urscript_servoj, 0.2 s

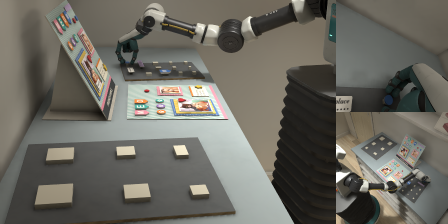R joints 53 35 51 16 -67 12, 606 -596 31, 0 0 -100, 84 -54 0, 24, tips 15 27 124, 24 67 125, 6 67 125, -10 40 66, -21 39 59. Torso joints 273. Base. Camera 876 1026 506, -25 -89 -39, -97 25 4
servoj([0.9258, 0.6079, 0.8955, 0.2763, -1.1675, 0.2080])
rq_move(190)
set_thumb([0.015, 0.027, 0.124])
set_index([0.024, 0.067, 0.125])
set_middle([0.006, 0.067, 0.125])
set_ring([-0.010, 0.040, 0.066])
set_little([-0.021, 0.039, 0.059])
set_torso([0.273])
set_base([0.000, 0.000, 0.0000])

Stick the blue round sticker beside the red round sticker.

servoj([0.9237, 0.6065, 0.8914, 0.2713, -1.1640, 0.2173])
set_thumb([0.015, 0.026, 0.124])
set_index([0.024, 0.066, 0.125])
set_middle([0.006, 0.068, 0.125])
set_ring([-0.011, 0.040, 0.066])
